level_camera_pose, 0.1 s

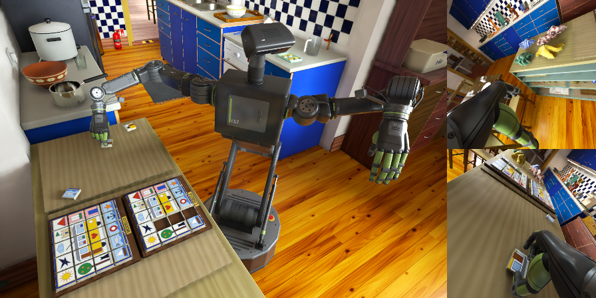R -514 787 1013, 0 100 0, 23 0 -97, 32, tips 15 14 109, 15 80 110, 6 43 74, -10 40 66, -21 39 60. L 453 502 577, 0 100 0, 32 0 95, 96, tips 15 12 123, 21 -106 124, 4 -106 125, -13 -107 122, -28 -104 102. Base. Camera 813, 3 62 78, 100 -4 0
R371697503500600500523500403032t500500500i500500500m500500500r500500500l500500500 L613625394500600500532500595096t500500500i500500500m500500500r500500500l500500500 B500500500

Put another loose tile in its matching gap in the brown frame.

R371697503500600500523500403033i500501500r500500499l499500500
